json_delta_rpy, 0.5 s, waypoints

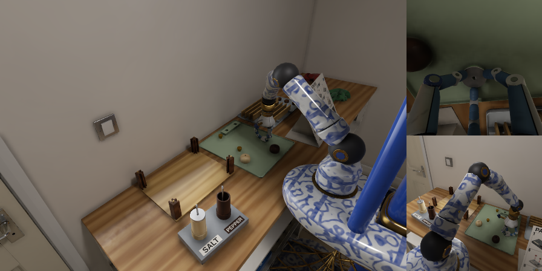R 493 -224 23, -1 -1 -100, 81 -59 0, 35, tips 0 -23 145, 23 14 146, -24 14 145. Base. Camera -47 794 812, 59 -58 -56, -72 -69 -6

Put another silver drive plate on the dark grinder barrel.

{"arm": {"position": {"x": -12.1, "y": 44.9, "z": 35.2}, "rotation": {"roll": 0.0, "pitch": 0.1, "yaw": 0.0}, "grip": 0.14, "thumb": {"thumb_x": 0.0, "thumb_y": 8.0, "thumb_z": -2.3}, "index": {"index_x": -12.9, "index_y": -8.0, "index_z": -4.7}, "middle": {"middle_x": 12.8, "middle_y": -6.7, "middle_z": -4.8}}, "base": {"forward": 0.1, "left": 0.0, "turn_left": 0.0}}
